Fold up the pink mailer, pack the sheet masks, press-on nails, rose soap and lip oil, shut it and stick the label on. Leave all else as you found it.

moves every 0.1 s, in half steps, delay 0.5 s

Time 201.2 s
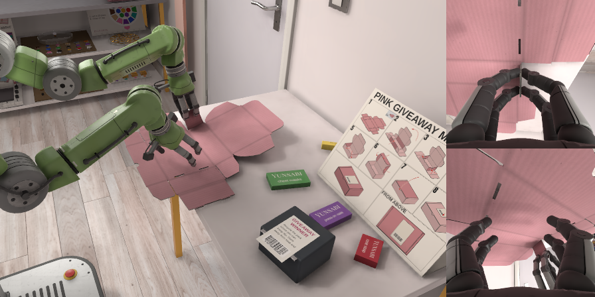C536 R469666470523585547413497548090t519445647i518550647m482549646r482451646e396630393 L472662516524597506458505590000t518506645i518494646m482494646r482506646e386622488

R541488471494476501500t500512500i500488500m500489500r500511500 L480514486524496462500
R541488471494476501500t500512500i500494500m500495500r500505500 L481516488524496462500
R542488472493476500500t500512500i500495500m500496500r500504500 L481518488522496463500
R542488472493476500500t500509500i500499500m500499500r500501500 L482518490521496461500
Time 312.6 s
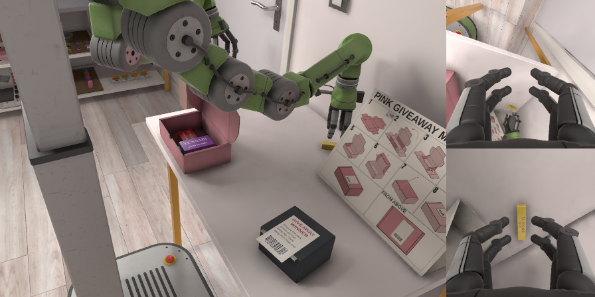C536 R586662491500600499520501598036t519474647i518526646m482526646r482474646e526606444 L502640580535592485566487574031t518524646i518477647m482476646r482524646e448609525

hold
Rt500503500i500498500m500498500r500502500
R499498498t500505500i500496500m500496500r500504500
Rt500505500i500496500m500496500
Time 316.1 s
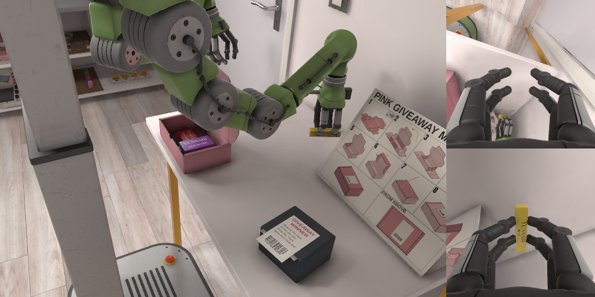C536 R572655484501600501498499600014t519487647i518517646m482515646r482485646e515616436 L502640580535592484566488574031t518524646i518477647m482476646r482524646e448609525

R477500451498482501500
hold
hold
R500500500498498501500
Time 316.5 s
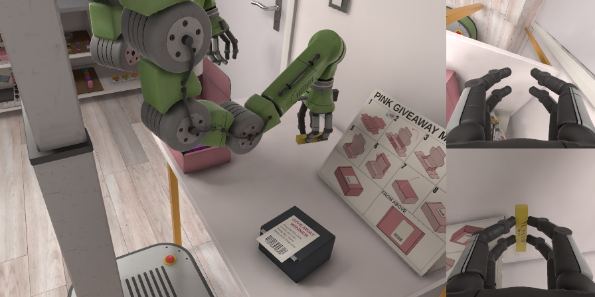C536 R560652469501600501472499596014t519487647i518517646m482515646r482485646e503618425 L502641580535592484566488574031t518524646i518477647m482476646r482524646e448609525

hold
hold
hold
R498500497
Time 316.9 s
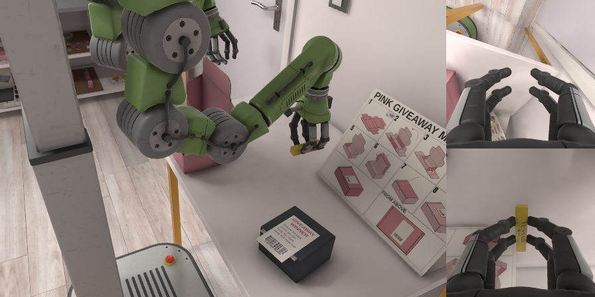C536 R555651459500600501459499591014t519487647i518517646m482515646r482485646e496617417 L502640580535592485566487574031t518524646i518477647m482476646r482524646e448609526

B497500500
B489502500
B478504500
B467506499
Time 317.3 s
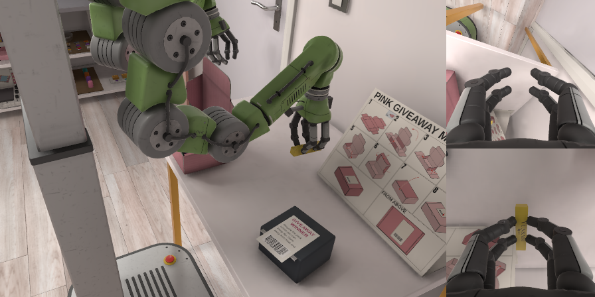C536 R555652459500600500458500591014t519487647i518517646m482515646r482485646e496617418 L502641580535593485566488574031t518524646i518477647m482476646r482524646e448609525

B456508499
B448510500
B442511500
B438512499
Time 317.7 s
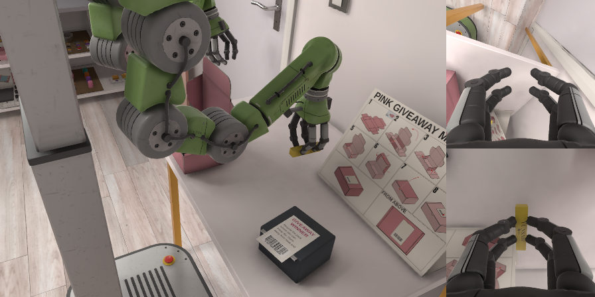C536 R554652458500600500458500591014t519487647i518517646m482515646r482485646e494617417 L501641580534593484566488574031t518524646i518477647m482476646r482524646e446609525

B436512499
B438511499
B441511499
B446510499
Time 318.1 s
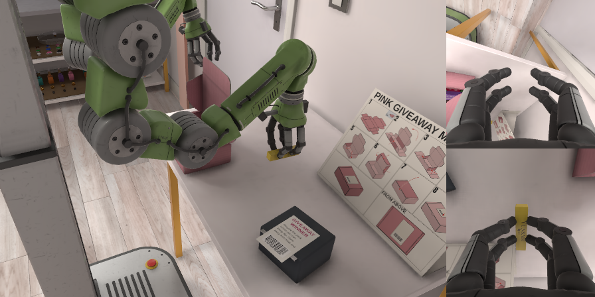C536 R536652453500600500458500591014t519487647i518517646m482515646r482485646e476617412 L483640574535593485566487574031t518524646i518477647m482476646r482524646e428609520

B453509500
B463507500
B473505499
B484503499
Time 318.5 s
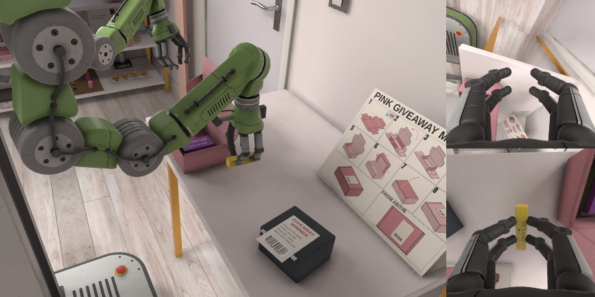C536 R508652445500600500458500591014t519487647i518517646m482515646r482485646e449617404 L456640567535592484567488574031t518524646i518477647m482476646r482524646e402609513

hold
hold
hold
hold
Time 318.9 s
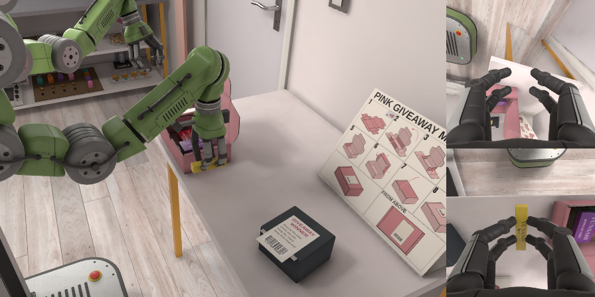C536 R488651440500600500459500591014t519487647i518517646m482515646r482485646e429617399 L436640561535592484567487573031t518524646i518477647m482476646r482524646e381609507

hold
hold
hold
hold
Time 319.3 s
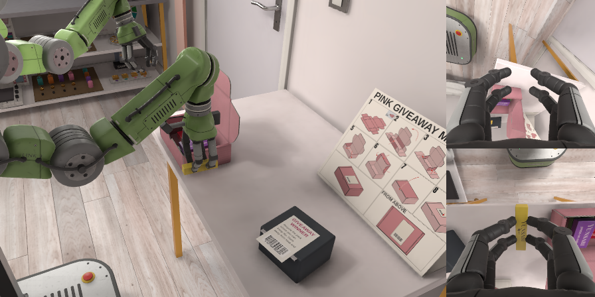C536 R484652438500600500459500591014t519487647i518517646m482515646r482485646e425617398 L432640560535592484567487573031t518524646i518477647m482476646r482524646e378609506

hold
R498498543
R494498590e525486548
R491498608e526476559
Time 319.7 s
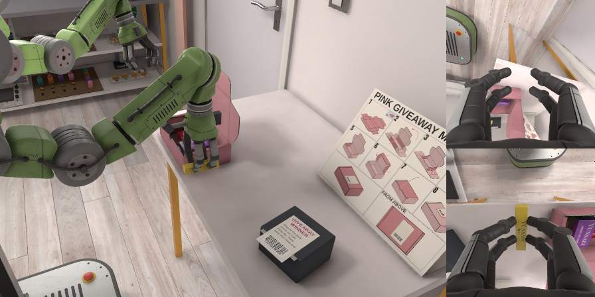C536 R484652438500600500459500591014t519487647i518517646m482515646r482485646e425617398 L433640560535592484567487573031t518524646i518477647m482476646r482524646e377609506

R487498606e521472558
R485498603e520476560
R482500602e516482561
R479500600m500473487r500527486
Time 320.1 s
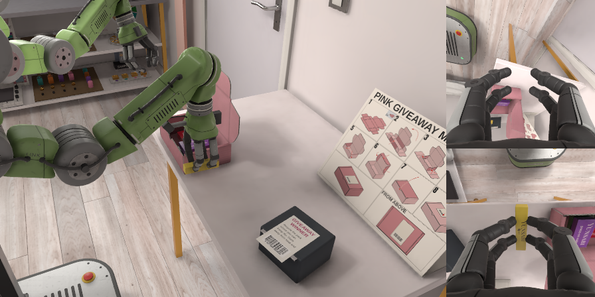C536 R484652442500600500459500591014t519487647i518517646m482515646r482485646e426617400 L433640560535593484567487573031t518524646i518477647m482476646r482524646e378609506

R476498592
R483496557
hold
hold
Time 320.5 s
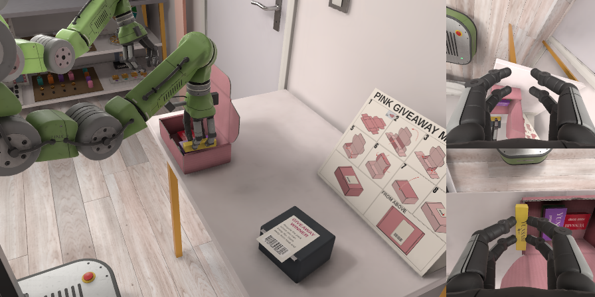C536 R482652466500600499459501591014t519487647i518517646m482515646r482485646e431611413 L433640561535593484567487573031t518524646i518477647m482476646r482524646e377609506

hold
hold
hold
R500500500
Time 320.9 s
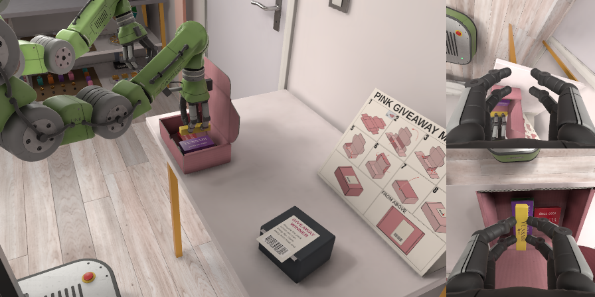C536 R478652484500600499459501591014t519487647i518517646m482515646r482486646e434608424 L433641561535593484567488573031t518524646i518477647m482476646r482524646e377609506

R500500500
hold
hold
R504528500
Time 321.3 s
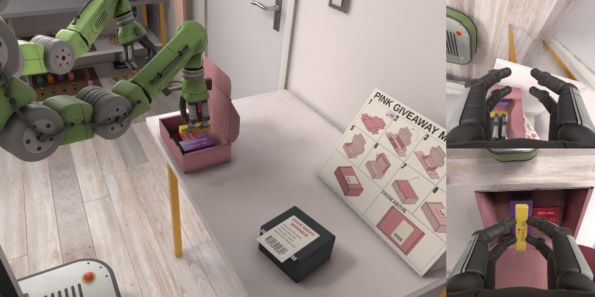C536 R478652484500600500459500591014t519487647i518517646m482515646r482486646e433608424 L433640560535593484567487573031t518524646i518477647m482476646r482524646e377609506

R510554501
R507556500
R502542499t500516492i500478490m500479491r500521490
R499522498t500505498i500492498m500493498r500507498
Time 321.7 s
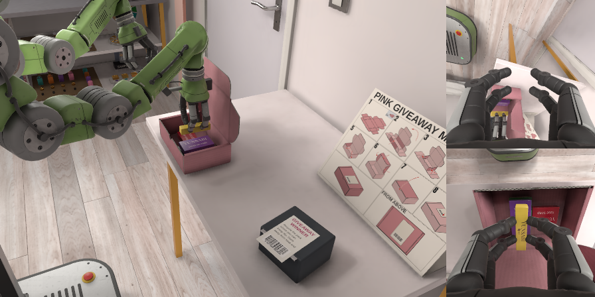C536 R478652485500600500459500591014t519487647i518517646m482515646r482486646e434608424 L433641560535593484567488573031t518524646i518477647m482476646r482524646e377609506

R499508498t500499500i500501500m500501500r500499500
Rt500499500i500501500m500501500r500499500
R500508496t500499500i500502500m500502500r500499500
Rt500498500i500502500m500502500r500498500
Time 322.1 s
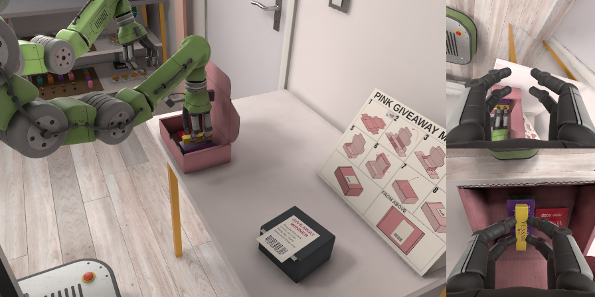C536 R480662485500600499459500591014t519487647i518517646m482515646r482486646e434612424 L433641560535593484567488573031t518524646i518477647m482476646r482524646e377609506

Rt500493500i500505500m500505500r500495500
Ri500505500m500505500r500495500
Ri500502500m500503500
Ri500499500m500500501
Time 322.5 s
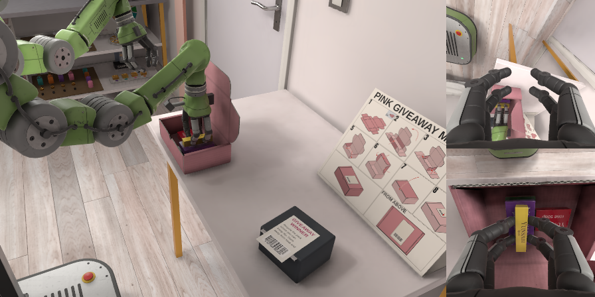C536 R480664485500600500459500591018t519485647i518519646m482518646r482483646e434613424 L433640560535592484567487573031t518524646i518477647m482476646r482524646e377609506

hold
Rm500499500
R499498498
hold
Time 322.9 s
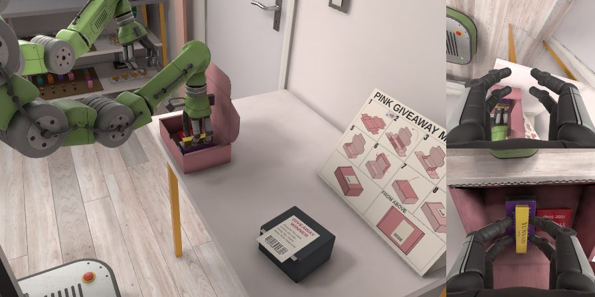C536 R480664485500600500459500591029t519478647i518524647m482522646r482479646e434613424 L433640560535593484567487573031t518524646i518477647m482476646r482524646e377609506

hold
Rr500500501
R501492497500498500500 L501498490500502500500t500498500i500501500m500502500r500498500
R500460496e504498502 L516498453500510504500t500497499i500506498m500505499r500495499e503490475
R498428489502494499500e505502504 L532498415500518507500t500499500i500501500m500501500r500499500e504482453
R499418463505476497500e505502504 L538496397501520509500t500497500i500506499m500505499r500495499e506480447
R498424436508456493500 L539498394501522509500t500493498i500511497m500511497r500490497
R503436416511442491500 L538504397501522509500t500501501i500498501m500499501r500501501
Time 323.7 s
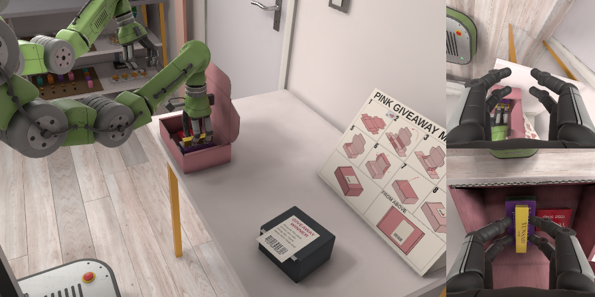C536 R480664485500600500459500591028t519478647i518522646m482521646r482478646e434613424 L433640560535592484567487573031t518524646i518477647m482476646r482524646e377609506

R510450405513434490500 L539510402501522509500
R527464402512430488500 L540522412499522510500
R542478404512428488500t500498500i500502500m500502500r500498500 L543536425498520508500
R557490409512428488500 L544552438500520507500i500499500
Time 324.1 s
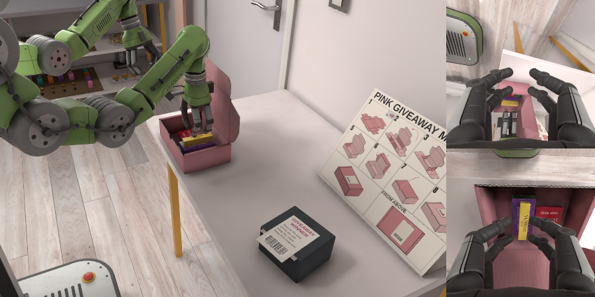C536 R480652482501600501451499587028t519478647i518522646m482522646r482478647e434614423 L438640546529594481575490566026t518521646i518480646m482479646r482521646e378607497

R567498422512430488500m500502500 L536558452500518507500
R576500447512430488500 L521538473499510503500
R580500475512428486500 L505512490
R584498507512428486500
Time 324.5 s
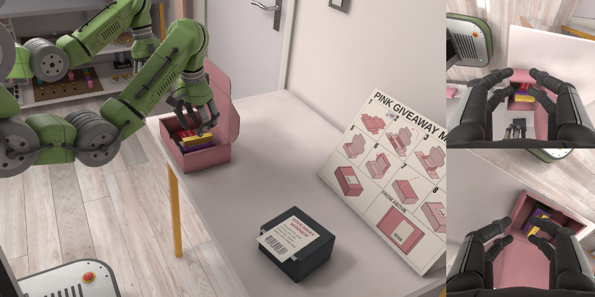C536 R483641463506599514416498555028t519478647i518522646m482522646r482478647e429615408 L447643525518596479585496552027t518522647i518479647m482479647r482521647e380607489

R585498532513432487500
R586498549513436487500
R581498552513442487500
R549496534508464490500
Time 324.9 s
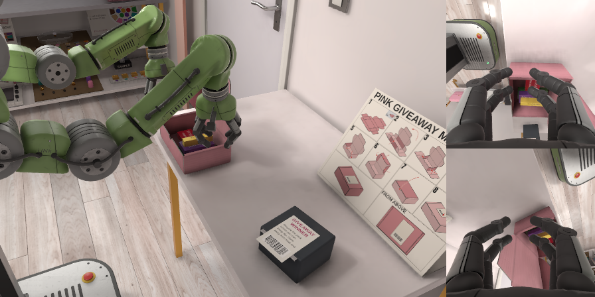C536 R498640447504596526400503504032t519476647i518524647m482524647r482476647e434614399 L454654514510597476591501542028t518522647i518478647m482479647r482522647e385611488

hold
hold
hold
R498498501
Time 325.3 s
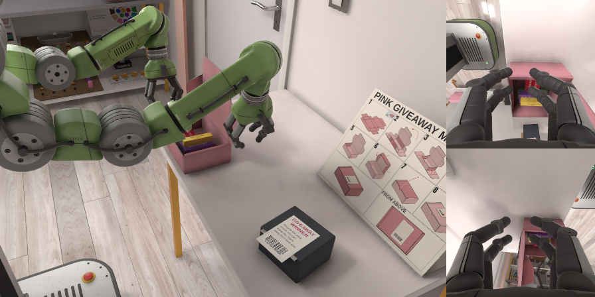C536 R516640453495593535412513454032t519476647i518524647m482524647r482476647e452606403 L454654514511597477591500542028t518522647i518478647m482479647r482522647e384611487

hold
L501500502
L501500502
hold
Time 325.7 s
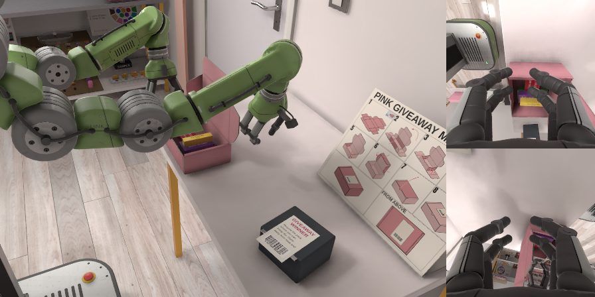C536 R523640457493592538421518441032t519476647i518524647m482524647r482476647e458601405 L454654514511597476591500542028t518522647i518478647m482479647r482522647e384611487

Re491462496
hold
hold
L497516499
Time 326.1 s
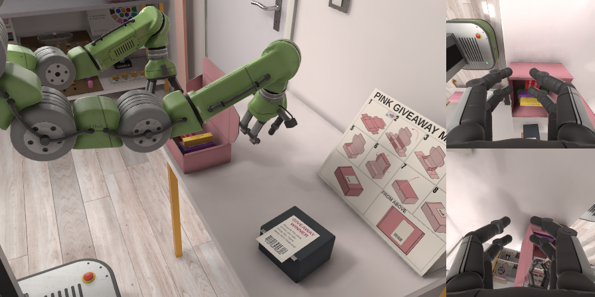C536 R523640457493592538421518441032t519476647i518524647m482524647r482476647e458601405 L454654514511597476591500542028t518522647i518478647m482479647r482522647e385611488

R497500502 L497532499
R490506518499498503500 L497530499500502500500
R479514534497498507500 L497522499
R466514532496496509500 L497520499
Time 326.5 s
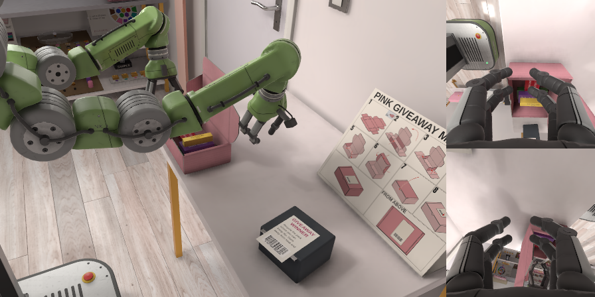C536 R523640457493592538421518441032t519476647i518524647m482524647r482476647e458601405 L454654514511597476591500542028t518522647i518478647m482479647r482522647e385611488

R457512521495496510500 L497526499
R452510513495496508500 Lr500502501
R447512513499498505500
R447510521501500502500 Lr500503502
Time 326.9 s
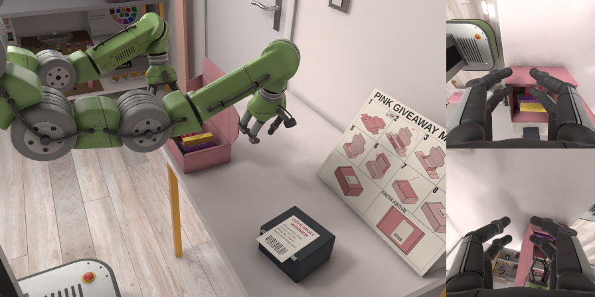C536 R522640459492592538421517441032t519476647i518524647m482524647r482476647e458601406 L454659514511597476591500541028t518522647i518478647m482478647r482521646e384614488

R449506528502504496500 Lm500502502
R459502537502512496500 Lr500504502
R469500545500520500500m500501501
R479500546499526505500 Lr500505503
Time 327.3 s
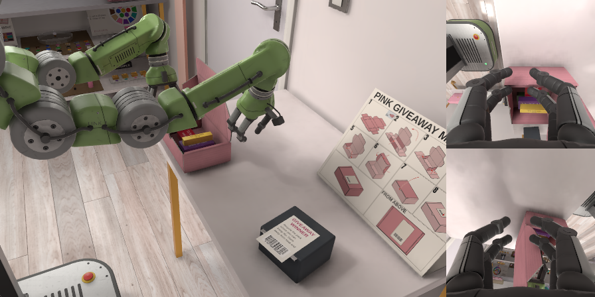C536 R513643463486593534422510438032t519476647i518524647m482523646r482476647e455602409 L455659515512596476591499541028t518522647i518478647m482477645r482520645e385614488

R487500541499528510500t500504500i500497500m500498501r500504500 Lm500503503
R498498527500520507500t500506500i500495500m500499500r500506500
R504500514499510503500i500495500r500506499 Lr500506503
R506500510499506503500t500506499i500495500r500506499 Lr500506502
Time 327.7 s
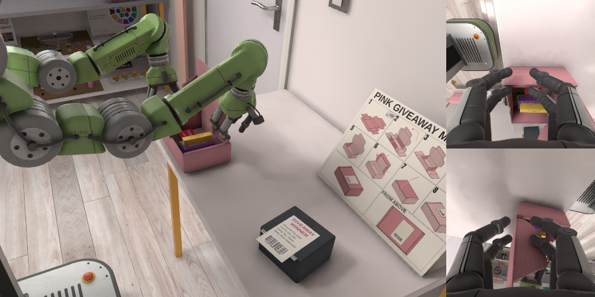C536 R503644469488593536420513441032t519476647i518524647m482524646r482476647e447608409 L455659515512596475591499541028t518522647i518478647m482477645r482520645e385614488

R508500509499506503500t500506500i500495500r500501500 Lr500507502
R508502509t500505500i500495500 L496526498
R505502509501504502500t500505500i500495500r500499500
R504500507t500505500i500495500 Lr500507502
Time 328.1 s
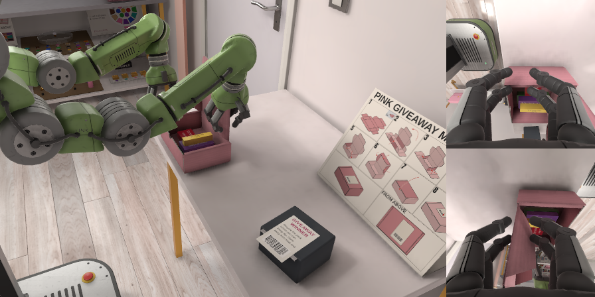C536 R500644476490593537410508456027t519479647i518522647m482524647r482479647e446609412 L455659515512596475591499541028t518522647i518478647m482477646r482520646e385614488

Rt500505500i500495500
Rt500499500i500495500 Lr500507502
R501500502i500495500
Ri500495500 Lr500508502
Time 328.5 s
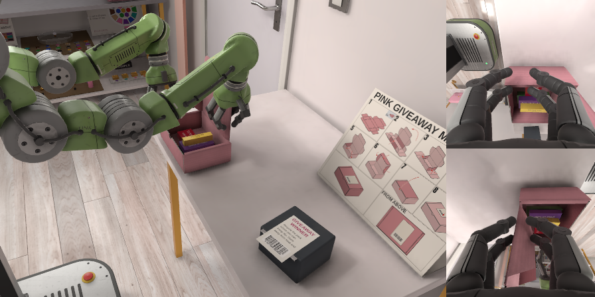C536 R502644478490593536409506460013t519486647i518516647m482525647r482482647e447608413 L454659515512596475591499541028t518522647i518478647m482478646r482521646e385614488

Rt500505498i500494498m500492498r500506498
Rt500516493i500482489m500477491r500521491
Rt500524487i500471480m500465483r500532483
Rm500469485r500529484 Lr500508503
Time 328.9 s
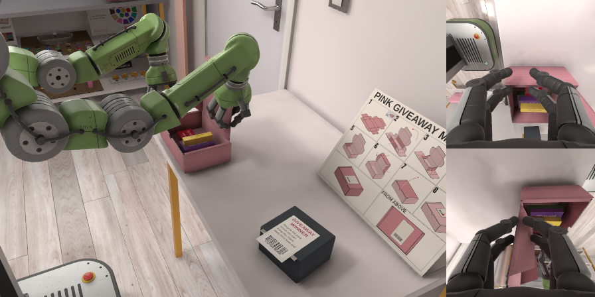C536 R502644479490592537408506461004t519490647i518510647m482525647r482481647e448608414 L454659515512596475591500541028t518522647i518478647m482478646r482521646e385614488

Rt500515492i500479487m500486494r500516492
R504498502m500487495 Lm500501502
hold
Rm500487494 Lr500509503
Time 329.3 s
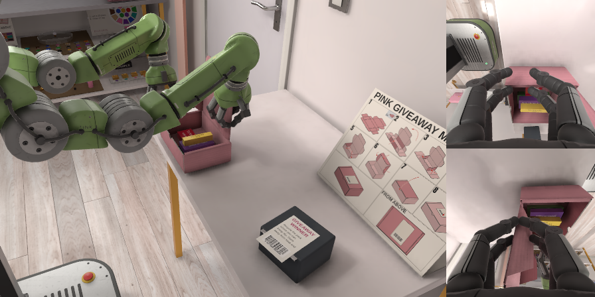C536 R502644479490592537408506461000t519492646i518504645m482520646r482487645e448608414 L454659515511596475591500541028t518522647i518478647m482478646r482521646e385614488

hold
hold
R499500498499498498500t500512493i500482489m500489495r500514493
R497500495499496498500t500501498i500497497m500499500r500502499
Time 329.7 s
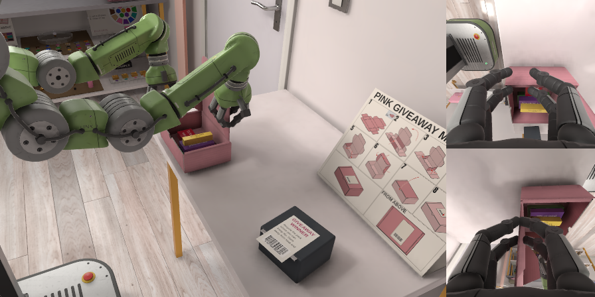C536 R502644479490592537408506461000t519493645i518504644m482510642r482492643e448608414 L454659515512596475591500541028t518522647i518478647m482478646r482521646e385614488

R494500494502496499500t500488501i500514501m500510503r500489502 Lm500500502r500510503
R494500494502496499500t500484502i500520503m500514504r500484503
R494502494499496498500i500518503m500514503r500485503
R497502495499496498500m500510502
R502502487501492497500r500497500
R509500476502488496500r500501500 Lr500511503
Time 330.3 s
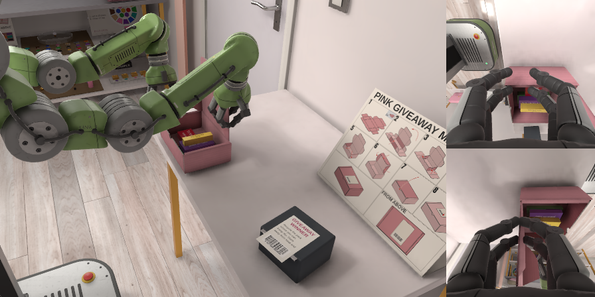C536 R502644478491593537409507459000t519492645i518504644m482511643r482491644e447608414 L454659515512596475591499541028t518522647i518478647m482478646r482521646e385614488

R516496460501486495500
R521488445500486493500m500498500r500501500
R527474437500492493500m500496500
R532456436500500488500t500497500i500503500m500499499r500498500
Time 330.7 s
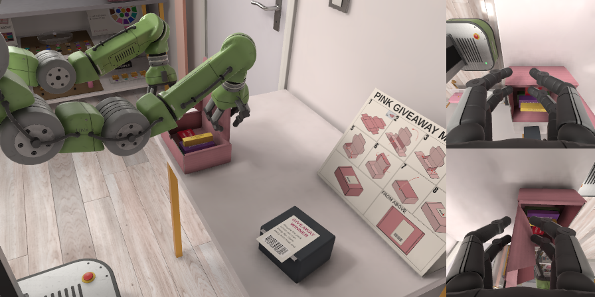C536 R500644476491593537410508456030t519477647i518523647m482527647r482475647e446609412 L454659514512596475591499541028t518522647i518478647m482478646r482521646e385614488

R528432465499510475500t500494500i500505500m500502499r500495500
R521412496499516463500 Lr500512503
R515402517497518457500i500503500 Lm500499503
R509404527499518456500
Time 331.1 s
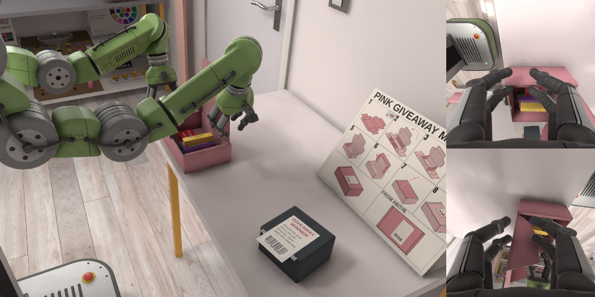C536 R504641466492592537416514448031t519477647i518524647m482527647r482476647e446609408 L454659514512596475591499541028t518522647i518478647m482478646r482521646e385614488

R501414544500516458500
R492428563499516463500 Lm500498502
R481448580500514469500
R472468592500510477500
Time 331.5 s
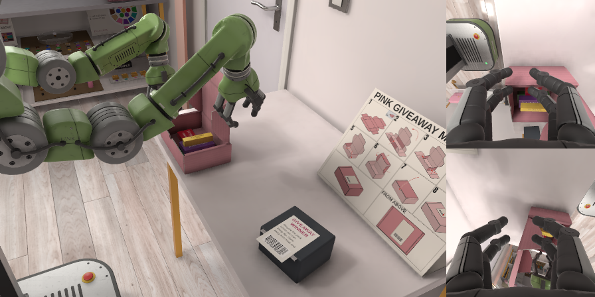C536 R510625460515592537417532455041t519471647i518528647m482528646r482472647e444608405 L454659514512596475591499541028t518522647i518478647m482478646r482521646e385614488

R465480596500508481500 Lr500512503
R463486597500506484500
R465488596501506486500 Lm500497503
R466488591501504486500
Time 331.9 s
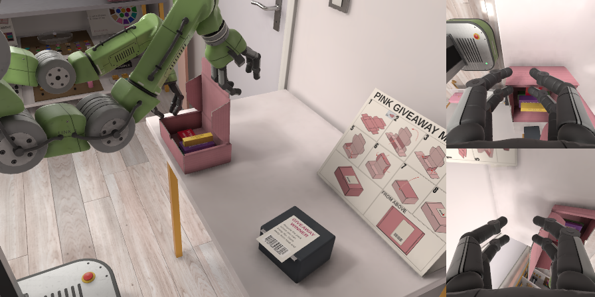C536 R510607470546583533425556465042t519471647i518529647m482529646r482471647e439606411 L454659514512596475591499541028t518522647i518478647m482479647r482522647e385614488

R480494556501502490500
R495500519
hold
Lr500513503
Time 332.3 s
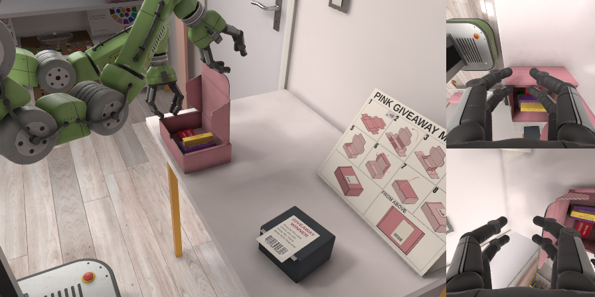C536 R502602491558576529431565469042t519471647i518529647m482529646r482471647e433605423 L454659514512596475591499541028t518522647i518478647m482479646r482522646e385614488

R503502501
Lm500496503
hold
R504506502
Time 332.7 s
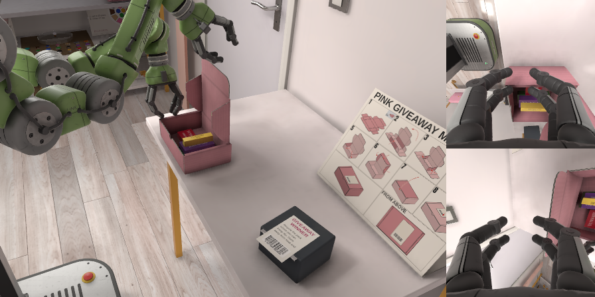C536 R499600500563572528435569470042t519471647i518529647m482529646r482471647e429603430 L454659514512596475591499541028t518522647i518478647m482479646r482522646e385614488

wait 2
Lm500495503
hold
R500508500
R498522501
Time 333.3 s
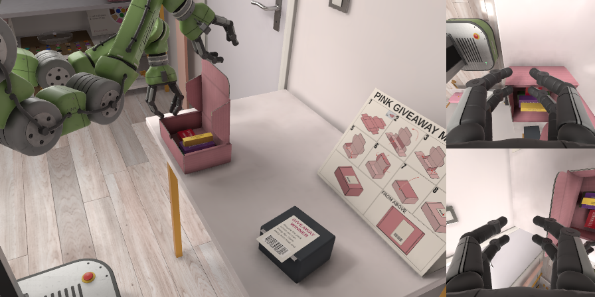C536 R499601500563572529435569470042t519471647i518529647m482529646r482471647e429603430 L454659514512596475591499541028t518522647i518478647m482479646r482522646e385614488

R495528499 Lr500514503
R489524497
R484516493501498497500 Lm500494503
R481514493
R481518493502500499500m500502501
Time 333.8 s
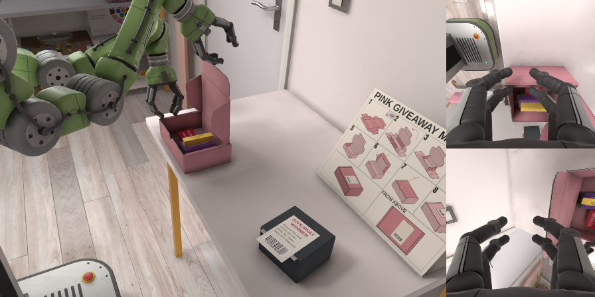C536 R499602500563572529435570470042t519471647i518529647m482529646r482471647e429604430 L454659514512596475591499541028t518522647i518478647m482479646r482522646e385614488

R483520492i500504501m500504501
R482524494i500507502m500506502
R482530494i500509502m500508502
R482538494496500505500i500511502m500511502 Lm500493503
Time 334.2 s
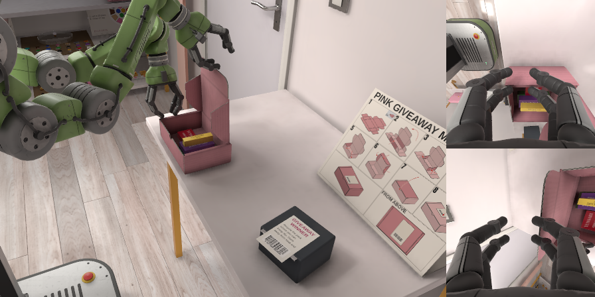C536 R496606499564571530436571470039t519471647i518526646m482526646r482471647e427607427 L454659514512596475591499541028t518522647i518478647m482479646r482522646e385614488

R485546495493500511500i500514503m500513503
R492546498493500511500i500518504m500517504 Lm500492503
R501542502i500521505m500520505 Lm500491503r500512503
R508528505496500505500i500524505m500523505 Lm500490503
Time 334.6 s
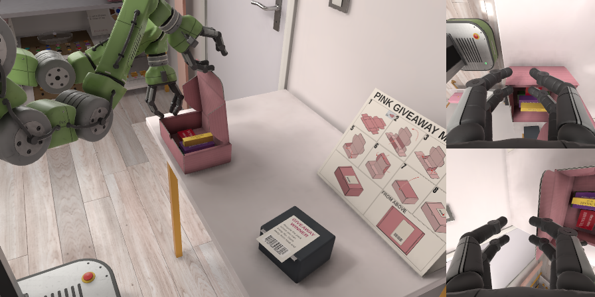C536 R491607497565570531436572471035t519471647i518522645m482522645r482471647e424610424 L454659514512596475591499541028t518522647i518478647m482479646r482522646e385614488

R511502507496500505500i500526505m500525505 Lr500511503
R515482510492500517500i500518502m500518502 Lm500489503
R518486510482500536500i500510500m500509500
R522500510478500548500i500503500m500502500
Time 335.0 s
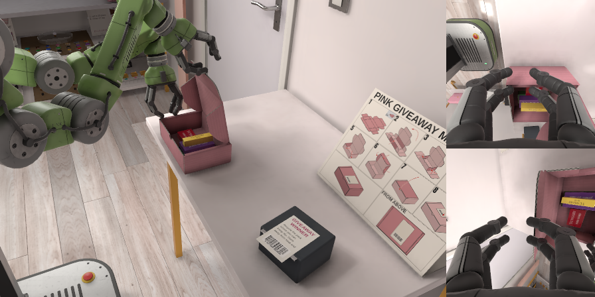C536 R487609495562573529433568470031t519471647i518518643m482518643r482471647e422611423 L454659514512596476591498541028t518522647i518478647m482480646r482524647e385614488

R522508510477500551500i500498499m500497499
R521512511476500552500i500495499m500489499
R521514511477500554500i500493499m500488499 Lm500492503
R519512507480500547500i500493499m500491499
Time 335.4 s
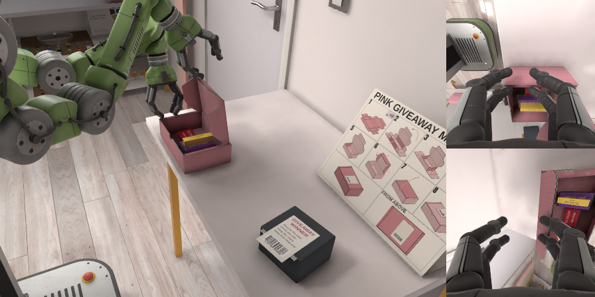C536 R488608496553581525427559466055t519471647i518541649m482541649r482471647e425607426 L455659515512596475591499541028t518522647i518478647m482478646r482522646e385614488

R515510505484500535500i500493499m500495499e551418525 Le497512495
R512508504489500528500i500494500
R511508507490500525500i500496500
R509506504493500519500
